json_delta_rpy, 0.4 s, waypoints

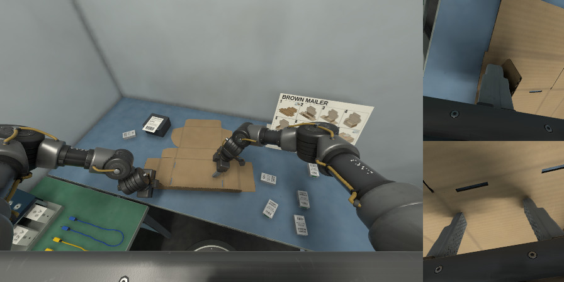R 524 -17 18, 2 38 -92, -100 4 0, 79. L 422 264 37, 33 -1 -95, 94 -4 33, 0. Base. Head 0 52. Camera 122 0 751, 62 0 -79, 0 -100 0

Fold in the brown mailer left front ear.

{"right": {"position": {"x": -3.0, "y": -0.7, "z": -12.1}, "rotation": {"roll": -0.4, "pitch": 0.2, "yaw": 0.4}, "grip": 0.73}, "left": {"position": {"x": 38.5, "y": -37.1, "z": 11.8}, "rotation": {"roll": 0.0, "pitch": 3.1, "yaw": 0.0}}, "base": {"forward": 0.1, "left": 0.0, "turn_left": 0.0}}
